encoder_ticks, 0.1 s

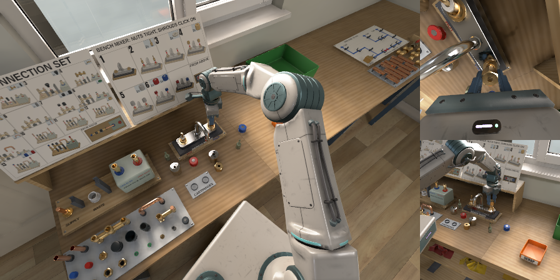R joints -44 61 28 71 -29 55 -64, 386 550 112, -1 0 -100, 64 77 0, 33. Torso joints 588. Base. Head 41 58. Camera -25 196 797, 40 35 -85, 66 -75 0
1546,2739,2365,2854,1715,2677,1321,33,588,0,0,2048,2516,2707

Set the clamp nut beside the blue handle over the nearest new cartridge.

1545,2744,2363,2854,1713,2671,1322,23,588,0,0,2048,2515,2707
